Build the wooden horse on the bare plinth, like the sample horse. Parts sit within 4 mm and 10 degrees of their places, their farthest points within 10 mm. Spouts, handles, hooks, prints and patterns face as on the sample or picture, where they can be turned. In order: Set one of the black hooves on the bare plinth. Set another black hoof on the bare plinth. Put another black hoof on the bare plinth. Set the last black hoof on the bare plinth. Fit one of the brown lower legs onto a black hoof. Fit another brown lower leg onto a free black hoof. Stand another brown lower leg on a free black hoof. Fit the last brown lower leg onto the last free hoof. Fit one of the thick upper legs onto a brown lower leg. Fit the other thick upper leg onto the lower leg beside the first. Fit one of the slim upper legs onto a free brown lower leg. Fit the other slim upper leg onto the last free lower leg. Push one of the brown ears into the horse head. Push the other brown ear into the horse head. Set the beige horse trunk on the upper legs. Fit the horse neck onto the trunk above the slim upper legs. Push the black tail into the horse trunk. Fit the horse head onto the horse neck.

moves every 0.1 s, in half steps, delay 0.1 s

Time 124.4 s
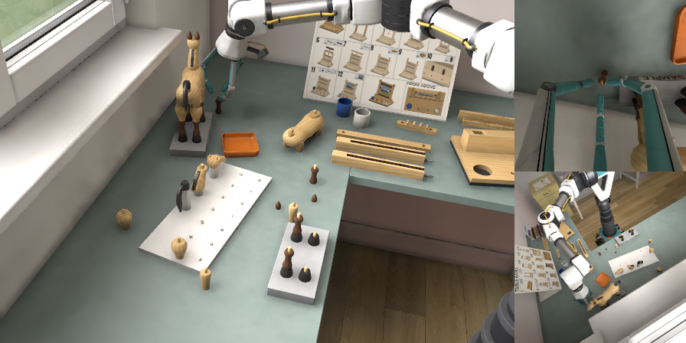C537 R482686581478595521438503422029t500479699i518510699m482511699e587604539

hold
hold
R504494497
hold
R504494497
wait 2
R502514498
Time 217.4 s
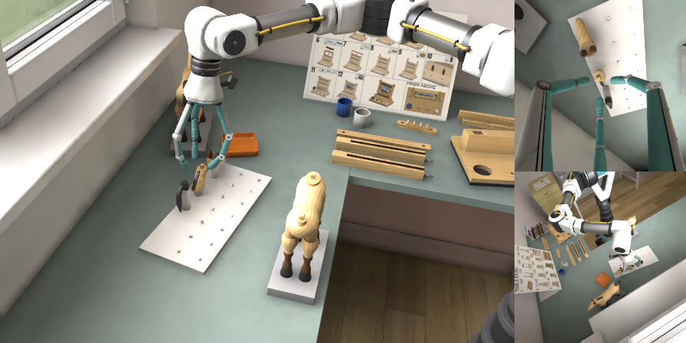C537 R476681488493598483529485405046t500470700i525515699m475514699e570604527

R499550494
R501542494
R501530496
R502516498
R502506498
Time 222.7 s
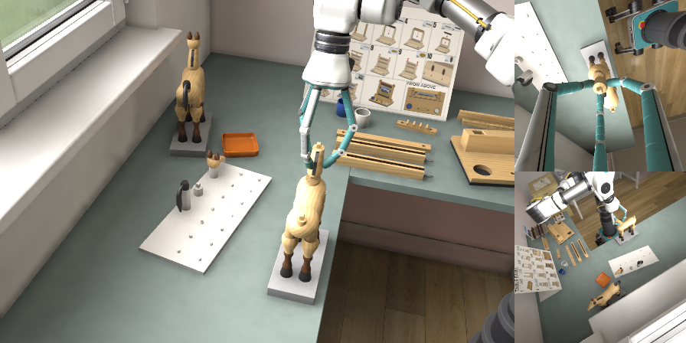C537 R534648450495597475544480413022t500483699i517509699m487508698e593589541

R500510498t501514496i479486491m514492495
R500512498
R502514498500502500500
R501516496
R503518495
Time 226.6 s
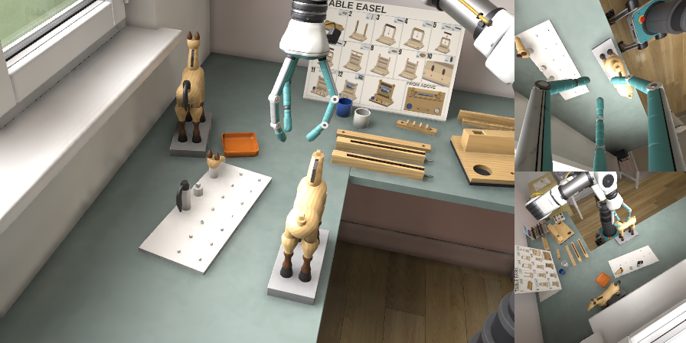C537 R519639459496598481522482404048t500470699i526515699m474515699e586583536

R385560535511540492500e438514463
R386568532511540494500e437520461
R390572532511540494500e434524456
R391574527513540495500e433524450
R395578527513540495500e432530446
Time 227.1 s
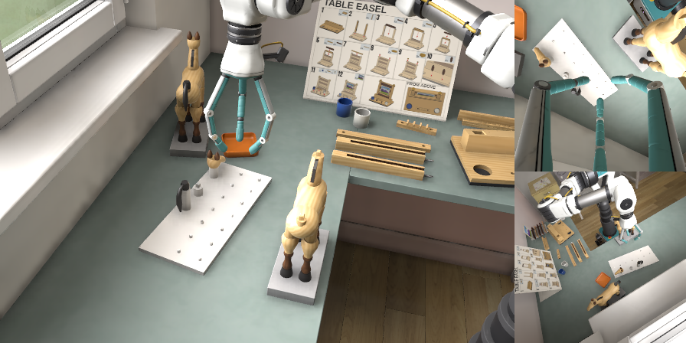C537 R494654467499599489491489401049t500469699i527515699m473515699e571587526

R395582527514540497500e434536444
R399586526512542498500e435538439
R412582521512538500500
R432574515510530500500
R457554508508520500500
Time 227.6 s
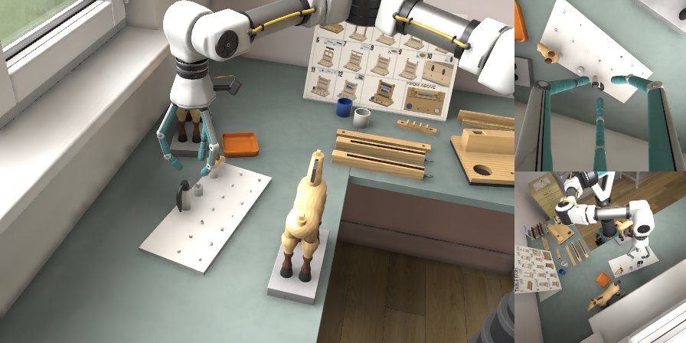C537 R474672473500600498463498407049t500469699i527515699m473515699e557594513

R481530506
hold
hold
R502496498500500502500
hold
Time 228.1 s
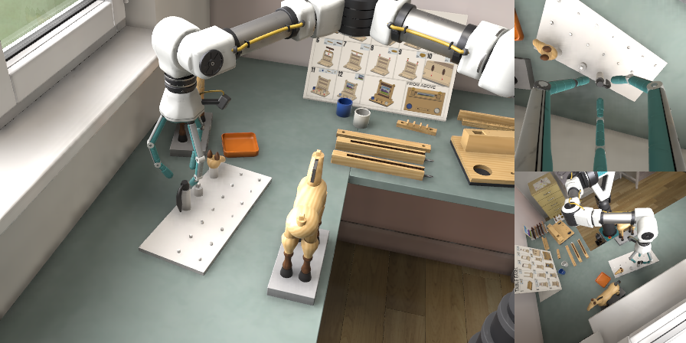C537 R471676474500600500459500409049t500469699i527515699m473515699e556596511

hold
hold
R501496496
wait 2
R502514498t500505500i496498500m504498500
R500532498i492496500
R500542498t500505500i497498500
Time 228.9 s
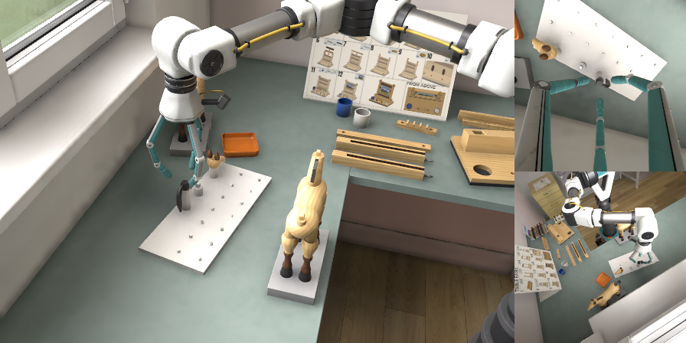C537 R471677474500600500459500409045t500471699i525514699m475514699e555597511

R502536498t500505500i497498500m504498500
R504520497i498499500
Rt500501500i500500501m500500501
R502500500t500504499i495497499m505497499
Rt500501500i499500500m501499500
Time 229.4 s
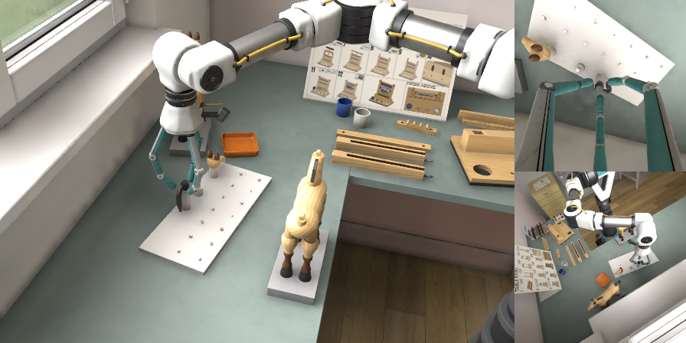C537 R471683474500600500459500409035t500477699i521512699m479512700e555600511

Rt500503499i496498499m504498499
R502498498t500499501i501501501m499500501
Ri501500501
Rt500504501i497498501m503498501
Rt500510500i492495500m509495500
Rt500504499i496498499m505498499
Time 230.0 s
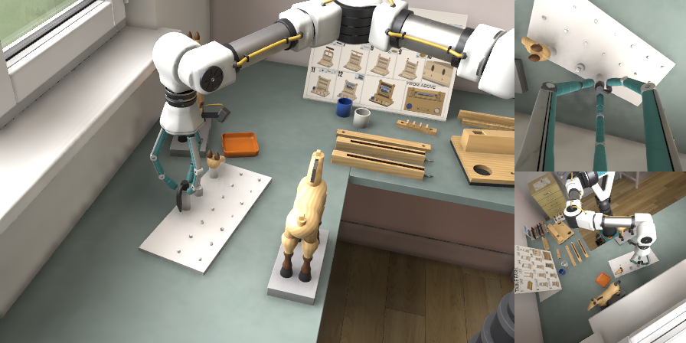C537 R471683474500600500459500409022t500483700i515509700m484509700e555600511

Rt500508498i491495497m510495497
Rt500501500i497498500m503498500
Rt500503499i497498499m504498499
Rt500506498i492496498m508496497
hold
R502496498
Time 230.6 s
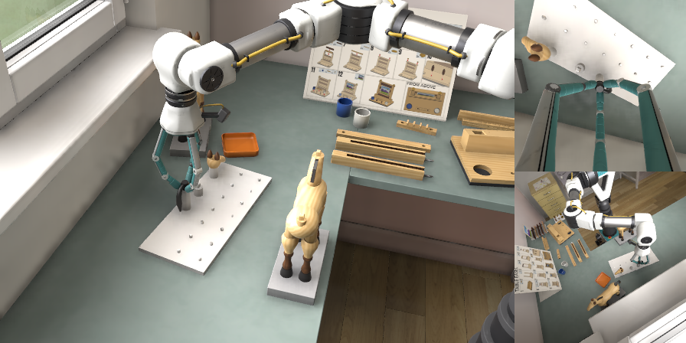C537 R471683474500600500459500409014t500487699i512506699m489506699e555600511

R504490497
R504484497
R504476497
R504476497e500486498
Rt500504499i494497497m507497498
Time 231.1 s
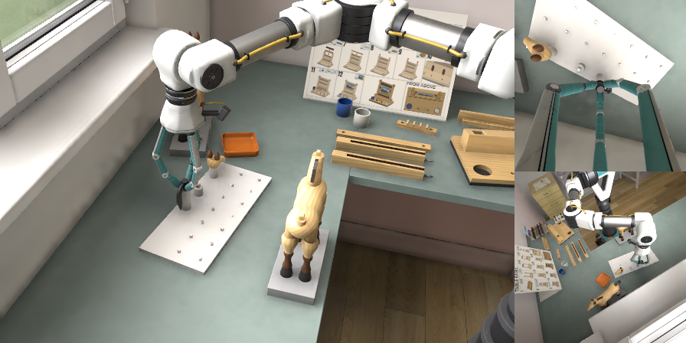C537 R471681474500600500459500409013t500488699i511506699m489506699e556599511

R502492498t500502499i495498498m506498498
hold
hold
hold
R508468490498500500500
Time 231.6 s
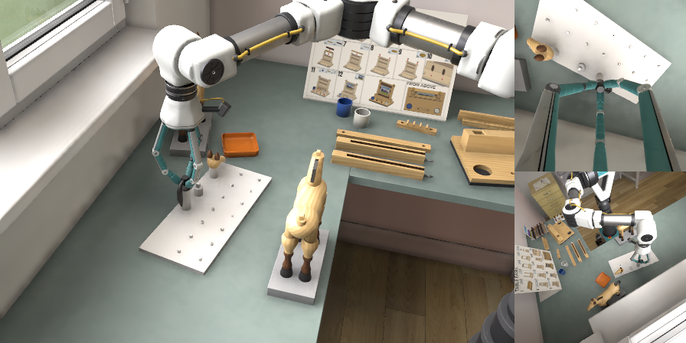C537 R471680474500600500459500409014t500487698i512507699m489507699e555597511

R519440482498498500500
R540416464496496501500
R559412446496494501500
R574418431496494501500e525458522
R581424425496494501500e524458520
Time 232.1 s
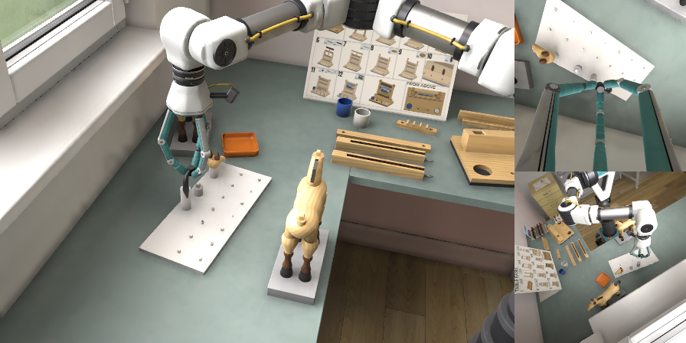C537 R478667467499600498461497408014t500487698i512507699m489507699e560591515

R584432420494494499500e524462518
R586440418494494499500t500503500i493497498m507498498
R587446416494494499500t500504499i492497497m508497497
R589448415494494499500t500503500i493498498m507498498
R593452415494494499500m506498498e511474502
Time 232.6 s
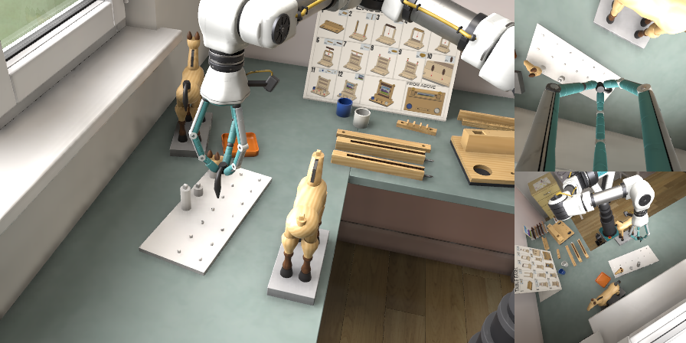C537 R496653450498600494466494406013t500487699i512507699m489507699e564583518

R593456413494494499500e507470497
R593462413496494501500t500502499
R595470410494494499500
R593482413494494499500
R588496418494494499500
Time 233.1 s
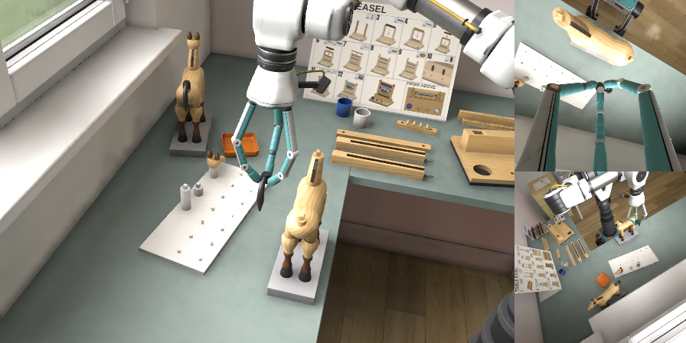C537 R516645431498599490470490405014t500487699i512507699m489507699e565577516

R569518434496494501500e490502490
R546534454e490508492
R524532477
hold
R503504495498500498500
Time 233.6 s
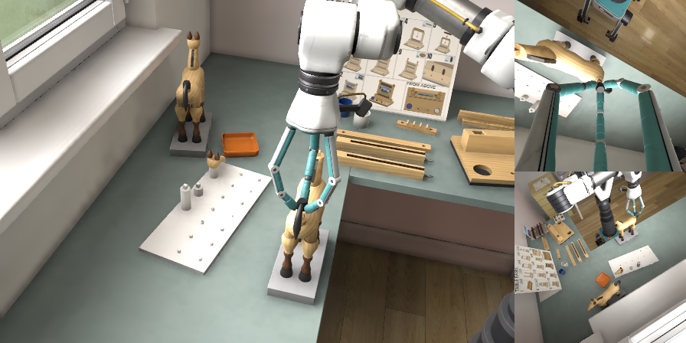C537 R527650420498599488473488405014t500487699i512507699m489507699e563577514

hold
R502498498
hold
R502502500
R502506498500500498500
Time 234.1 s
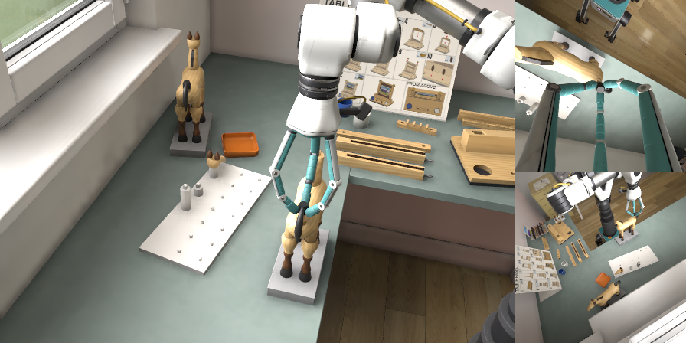C537 R528650420498599487473487405014t500487699i512507699m489507699e563578514

R500512498
R500512498
R500510498
R502506498
hold
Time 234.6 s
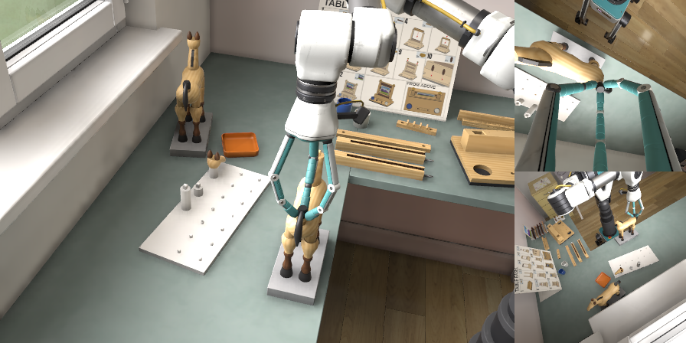C537 R527653420499599487472487405014t500487699i512507699m489507699e562579514

hold
Rt500501500i495498498m505499499
Ri498499499m502500499
R502498498502500500500t500499500i501500500m499500500
R501494496508500500500t500499500i501501500
R501488494514500499500
R500484492520500500500
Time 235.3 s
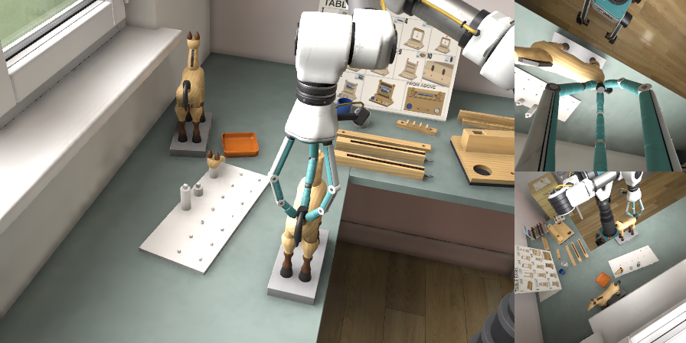C537 R527652420499600490472490404017t500486699i513508699m487507699e561578512

R500486492520500500500
hold
R502496498508500500500
hold
hold
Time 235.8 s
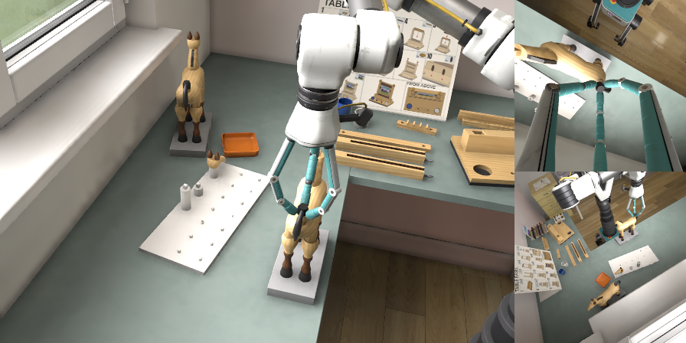C537 R527651420499600500473500404017t500486699i513508699m487507699e558574507

hold
hold
hold
R504500497
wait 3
Rt500501501i499499501m502499501
Rt500504501i497498501m504498501
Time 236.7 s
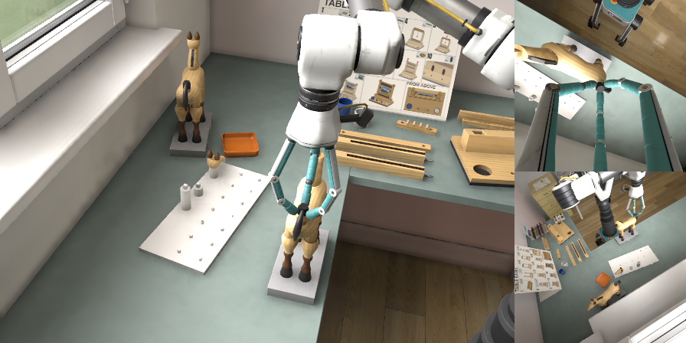C537 R528651420499600500473500404017t500486699i513508699m487507699e558574507

Rm504498500
Rt500502499i497498499
Rt500507496i490494495m510494495
Rt500512495i483490493m516491493
R502500498t500513495i481490492m518490492
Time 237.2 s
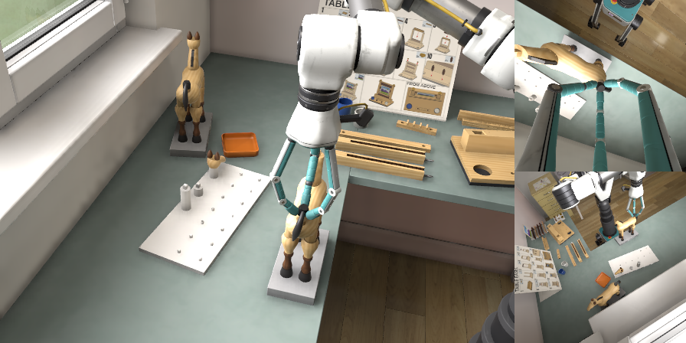C537 R528651420499600500473500404013t500488699i513507700m490506700e558574507

R502506498
R502512498
R502516498500500498500
R501516496t500509497m518492492
Rt500501500i480495492m521497492
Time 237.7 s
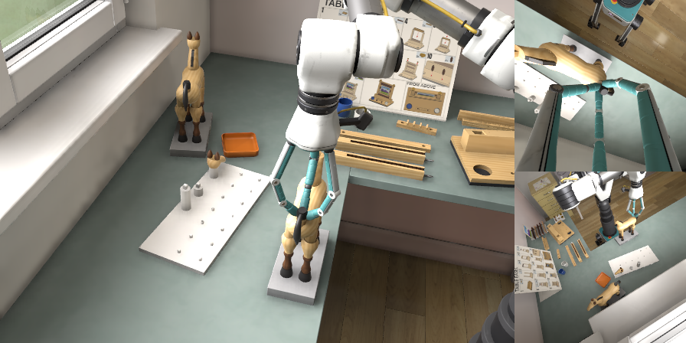C537 R528653420500600500473500404004t500497695i511503699m490501699e558576507

Rm521498492
Rt500500501i480497493m520500493
Rt500499501i481498493
hold
hold
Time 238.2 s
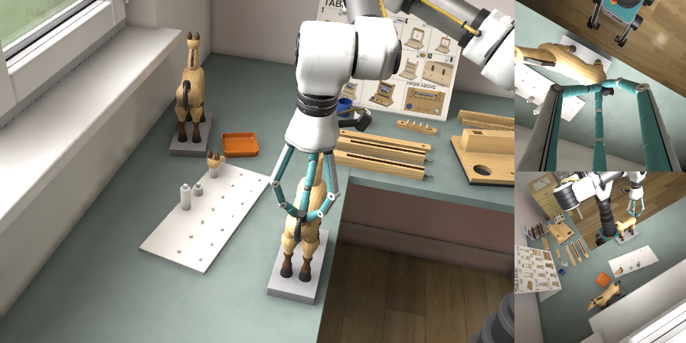C537 R528653420500600500473500404003t500498695i511504698m490502699e558576507

R502500500496500501500t500497502i480498493m521500493
R503496504493498503500
R503494507481496506500
R504496511469494510500t500503499i484492494m516493494
R505498515462494512500t500505498e565550593
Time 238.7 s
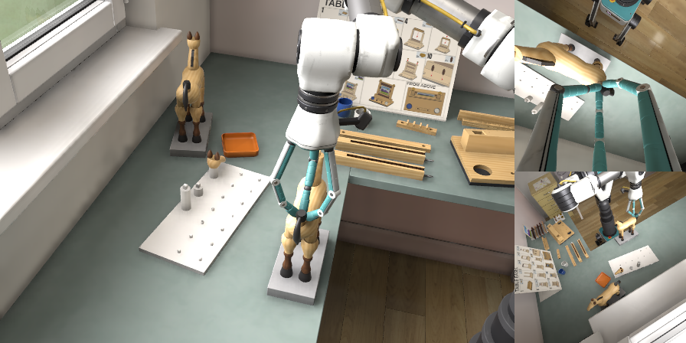C537 R528653421498600493474493404005t500496697i511505699m490503699e562579514

R505500517458492514500e576556595
R507500515460492514500i483495494m517496494
R505502513463492511500
R503502507475496507500
hold
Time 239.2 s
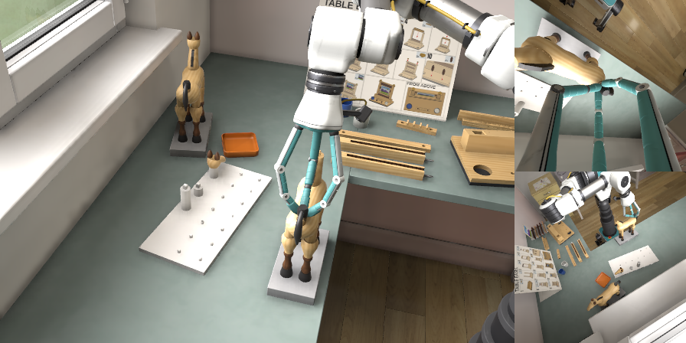C537 R528653423490593464481463409004t500497696i511503698m490501699e576590531

hold
Rm518496493
hold
Rt500504498
R502500498504498499500
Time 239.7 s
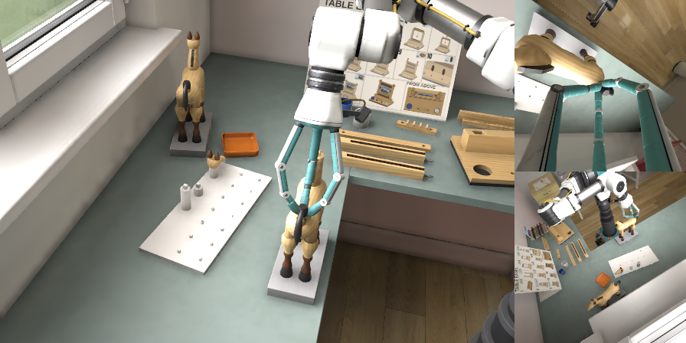C537 R528653422490592461482460410004t500497696i511503698m490501698e577591531

R499500496508498498500i483496494
R499502494
R501504494
R502508498t500503499
R504508499m518497493
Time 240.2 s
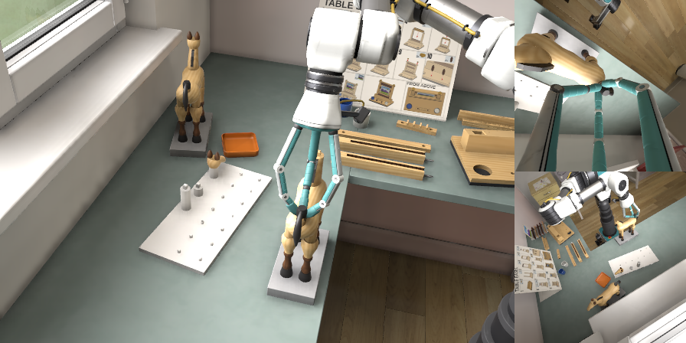C537 R528654422491593464482463409004t500497696i511503698m490501698e575590530

R502506498i482496494
hold
hold
hold
R499500494511498496500
